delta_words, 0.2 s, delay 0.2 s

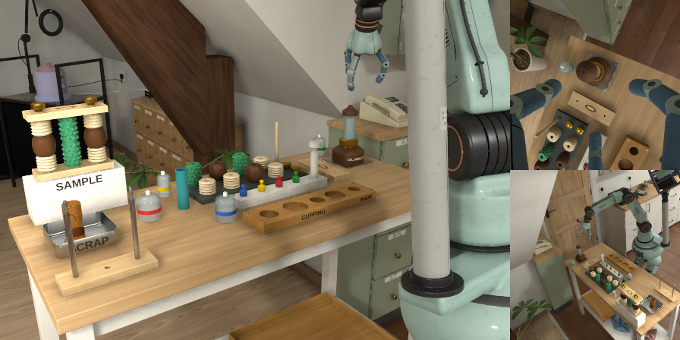R 295 214 1414, 1 93 36, 43 32 -84, 89, tips 0 -52 146, 46 27 146, -45 27 146. Base. Camera 482, 0 33 95, 100 1 0

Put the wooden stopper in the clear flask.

R right 4 down 12 near 28 tipaway 6 ccw 3 open 1t500500500i500500500m500500500
